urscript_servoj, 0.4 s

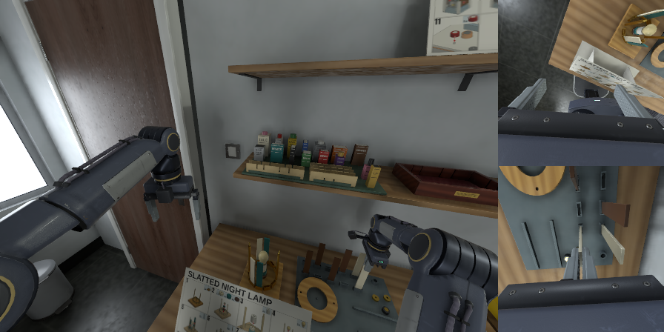R joints 28 39 -8 69 -13 61 -98, 491 -515 930, 0 0 -100, 94 -35 0, 4. L joints -20 19 1 63 -20 104 17, 457 185 1260, 0 0 -100, 0 -100 0, 110. Torso joints 544. Base. Camera 65 -6 1592, 91 -5 -41, -5 -100 0
servoj([0.4818, 0.6857, -0.1468, 1.2122, -0.2273, 1.0633, -1.7069]) # right
rq_move(246) # right
servoj([-0.3485, 0.3380, 0.0176, 1.0984, -0.3430, 1.8202, 0.2993]) # left
rq_move(0) # left
set_torso([0.544])
set_base([0.000, 0.000, 0.0000])

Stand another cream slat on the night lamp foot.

servoj([0.4467, 0.6070, -0.1400, 1.2443, -0.2394, 1.1157, -1.7073]) # right
rq_move(255) # right
set_base([0.000, 0.000, -0.0002])
